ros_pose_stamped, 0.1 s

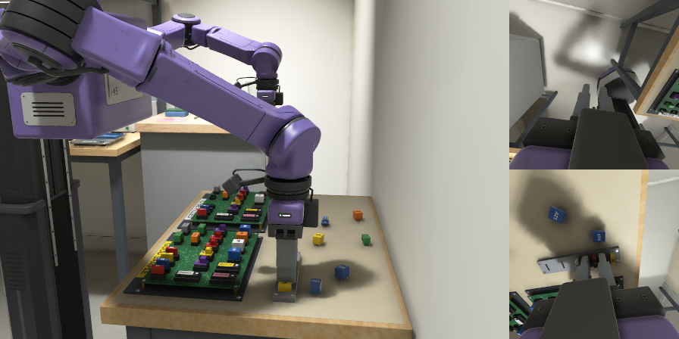R 513 -330 27, 0 0 -100, 0 -100 0, 19. L 403 364 127, 0 0 -100, 0 -100 0, 19. Base. Camera 560 -996 357, -14 96 -24, 99 14 -1
right_pose: {position: {x: 0.5131, y: -0.3300, z: 0.0270}, orientation: {x: 1.000, y: -0.002, z: 0.000, w: 0.002}}
right_gripper: {position: 0.0185}
left_pose: {position: {x: 0.4026, y: 0.3644, z: 0.1275}, orientation: {x: -1.000, y: 0.002, z: -0.002, w: 0.001}}
left_gripper: {position: 0.0186}
base: {forward: 0.0000, left: 0.0000, turn_left: 0.000}

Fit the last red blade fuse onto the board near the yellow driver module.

right_pose: {position: {x: 0.5131, y: -0.3300, z: 0.0247}, orientation: {x: 1.000, y: -0.002, z: 0.001, w: 0.002}}
right_gripper: {position: 0.0000}
left_pose: {position: {x: 0.4024, y: 0.3646, z: 0.1274}, orientation: {x: -1.000, y: 0.002, z: -0.003, w: 0.001}}
